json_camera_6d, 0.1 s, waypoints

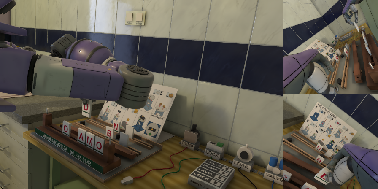R -205 24 837, -9 97 23, 64 -12 76, 3, tips 15 35 124, 24 52 126, 6 54 125, -10 43 55. L -433 -22 1103, 20 97 16, -97 17 16, 36, tips 15 -21 124, 24 -72 126, 7 -73 125, -10 -40 66. Base. Camera 446, 11 -97 -21
{"right": {"position": [-0.205, 0.024, 0.837], "rotation": [-0.764, -0.219, 0.606, 0.638, -0.123, 0.760], "gripper": 0.003, "thumb": [0.015, 0.035, 0.124], "index": [0.024, 0.052, 0.126], "middle": [0.006, 0.054, 0.125], "ring": [-0.010, 0.043, 0.055]}, "left": {"position": [-0.433, -0.022, 1.103], "rotation": [-0.130, 0.192, -0.973, -0.972, 0.169, 0.163], "gripper": 0.036, "thumb": [0.015, -0.021, 0.124], "index": [0.024, -0.072, 0.126], "middle": [0.007, -0.073, 0.125], "ring": [-0.010, -0.040, 0.066]}, "base": [0.000, 0.000, 0.000]}

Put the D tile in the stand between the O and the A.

{"right": {"position": [-0.257, 0.050, 0.870], "rotation": [-0.763, -0.225, 0.606, 0.639, -0.120, 0.760], "gripper": 0.000, "thumb": [0.017, 0.049, 0.119], "index": [0.021, 0.043, 0.122], "middle": [0.006, 0.047, 0.122], "ring": [-0.010, 0.043, 0.056]}, "left": {"position": [-0.433, -0.021, 1.103], "rotation": [-0.141, 0.188, -0.972, -0.970, 0.168, 0.173], "gripper": 0.036, "thumb": [0.015, -0.022, 0.125], "index": [0.024, -0.072, 0.126], "middle": [0.007, -0.072, 0.126], "ring": [-0.010, -0.040, 0.065]}, "base": [0.000, 0.000, -0.001]}
